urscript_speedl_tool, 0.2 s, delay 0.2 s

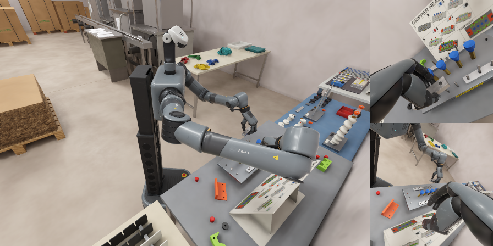R 302 487 421, 1 100 1, 21 -1 98, 33, tips 17 22 124, 26 71 125, 6 71 124, -13 40 67. L 424 722 867, 1 100 1, -70 0 72, 18, tips 17 -30 123, 25 -64 125, 6 -64 124, -14 -42 57. Base. Camera 898, 1 61 79, 100 -2 0

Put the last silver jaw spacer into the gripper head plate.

speedl(in_tool([0.000, 0.000, 0.000, 0.00, 0.00, 0.00]), a=5) # right
rq_move(169) # right
set_thumb([0.000, 0.000, 0.000]) # right
set_index([0.000, 0.000, 0.000]) # right
set_middle([0.000, 0.000, 0.000]) # right
set_ring([0.000, 0.000, 0.000]) # right
speedl(in_tool([0.011, -0.014, 0.060, 0.00, 0.00, 0.03]), a=5) # left
rq_move(246) # left
set_thumb([0.000, 0.000, 0.000]) # left
set_index([0.000, 0.000, 0.000]) # left
set_middle([0.000, 0.000, 0.000]) # left
set_ring([0.000, 0.000, 0.000]) # left
set_base([0.000, 0.000, 0.00])
